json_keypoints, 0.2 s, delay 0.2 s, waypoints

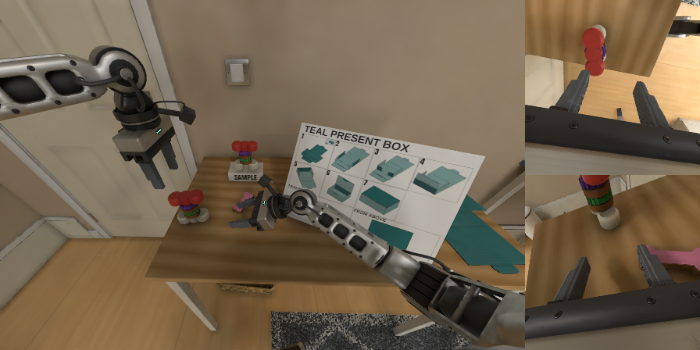R 468 -11 47, 34 82 -47, 92 -38 0, 65. L 477 138 225, 0 0 -100, -97 25 0, 60. Base. Camera 123 -17 483, 75 -16 -64, -20 -98 0
{"right": {"points": [427.2, -109.6, 102.5, 428.5, 4.9, 46.9, 506.7, -27.5, 46.5]}, "left": {"points": [477.1, 138.2, 345.3, 438.5, 148.2, 225.3, 515.9, 128.1, 225.3]}, "base": [0.0, 0.0, 0.000]}

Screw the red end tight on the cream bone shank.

{"done": true}
